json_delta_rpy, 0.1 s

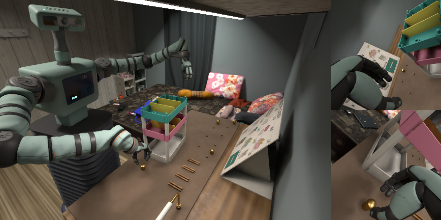R 498 -133 864, 0 0 -100, 41 91 0, 31, tips 13 17 105, 18 61 105, 4 61 106. L 590 305 1127, 5 -7 -100, -58 81 -9, 30, tips 13 -18 104, 18 -61 105, 3 -61 105. Base. Camera 786 -606 1374, -31 84 -44, 94 33 -2

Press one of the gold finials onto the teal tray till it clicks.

{"left": {"grip": 0.38}}
